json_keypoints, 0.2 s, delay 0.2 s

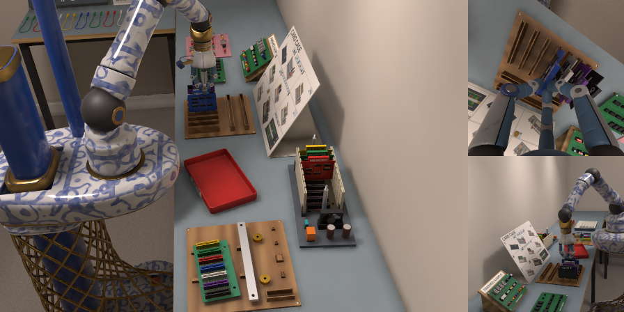R 319 429 114, -3 -9 -100, -1 100 -9, 5, tips 0 -13 147, 6 6 145, -7 6 144. Base. Camera 320 -1063 1003, 5 78 -63, 100 -9 -3
{"arm": {"points": [322.4, 439.2, 233.6, 319.3, 416.5, 115.2, 319.0, 441.2, 113.0], "thumb": [0.0, -12.7, 146.6], "index": [6.4, 6.4, 144.8], "middle": [-6.9, 6.5, 144.3]}, "base": [0.0, 0.0, 0.000]}

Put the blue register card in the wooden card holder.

{"arm": {"points": [322.4, 436.4, 222.8, 319.3, 417.6, 103.9, 319.1, 437.5, 102.5], "thumb": [0.0, -2.5, 141.6], "index": [-1.0, -0.6, 139.9], "middle": [-0.6, 0.5, 139.8]}}
